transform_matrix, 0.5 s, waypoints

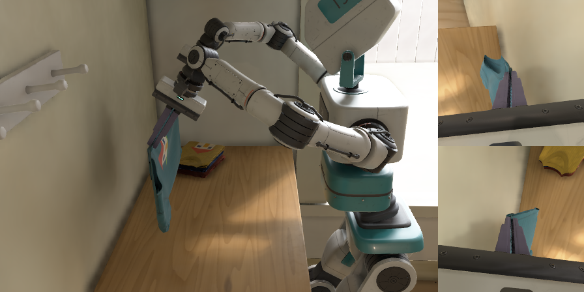R 612 -158 399, 55 0 -84, -84 0 -55, 4. L 613 226 399, 55 0 -84, 84 0 55, 4. Base. Camera 329 1361 887, 9 -91 -40, -100 -8 -4
right matrix: -0.006 -0.836 0.549 0.612 -1.000 0.005 -0.004 -0.158 0.001 -0.549 -0.836 0.399; gripper: 0.004
left matrix: 0.001 0.836 0.549 0.613 1.000 -0.002 0.001 0.226 0.002 0.549 -0.836 0.399; gripper: 0.004
base: 0.000 0.000 0.000

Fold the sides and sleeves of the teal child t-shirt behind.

right matrix: -0.007 -0.814 0.580 0.650 -1.000 0.006 -0.003 -0.158 -0.001 -0.580 -0.814 0.387
left matrix: 0.002 0.814 0.581 0.651 1.000 -0.003 0.001 0.226 0.003 0.581 -0.814 0.387
